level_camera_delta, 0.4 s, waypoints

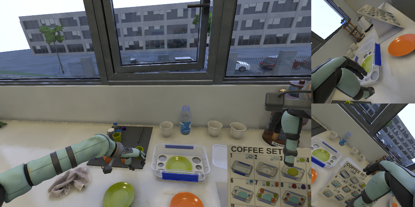R 238 209 231, 0 100 0, 38 0 93, 81, tips 13 -10 103, 18 89 104, 3 90 105. L -102 505 449, 15 99 7, -89 17 -42, 30, tips 13 -18 104, 18 -60 105, 4 -60 105. Base. Camera 1394, -2 43 90, 100 5 0

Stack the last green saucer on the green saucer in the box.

R500500500 L377567452503524492501t500500500i500500500m500500500 B500500500
